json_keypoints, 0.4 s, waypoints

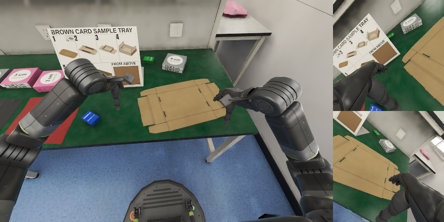R 422 -270 118, 0 0 -100, 100 0 0, 96, tips 15 -12 123, 21 106 124, 4 106 125, -13 107 122, -28 104 102. L 528 151 118, 0 0 -100, -100 0 0, 96, tips 15 12 123, 21 -106 124, 4 -106 125, -13 -107 122, -28 -104 102. Base. Head -6 46. Camera 149 -11 529, 57 -7 -82, -10 -99 1
{"right": {"points": [422.5, -270.3, 238.2, 364.2, -269.9, 118.4, 480.2, -270.0, 118.1], "thumb": [14.9, -12.0, 123.1], "index": [21.1, 105.6, 124.2], "middle": [3.9, 106.3, 125.3], "ring": [-12.6, 106.7, 121.6], "little": [-28.1, 104.3, 102.2]}, "left": {"points": [528.0, 151.1, 238.4, 469.7, 151.3, 118.5, 585.7, 151.4, 118.2], "thumb": [15.1, 12.0, 123.1], "index": [21.1, -105.7, 124.2], "middle": [4.0, -106.2, 125.3], "ring": [-12.5, -106.9, 121.5], "little": [-28.1, -104.4, 102.2]}, "base": [0.0, 0.0, 0.000], "head": [-0.101, 0.800]}

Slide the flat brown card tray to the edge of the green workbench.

{"right": {"points": [422.4, -269.7, 238.3, 364.2, -269.6, 118.4, 480.2, -269.7, 118.2]}, "left": {"points": [527.9, 151.7, 238.4, 469.8, 151.6, 118.4, 585.8, 151.7, 118.3]}, "base": [2.6, -37.7, -0.004], "head": [-0.104, 0.800]}
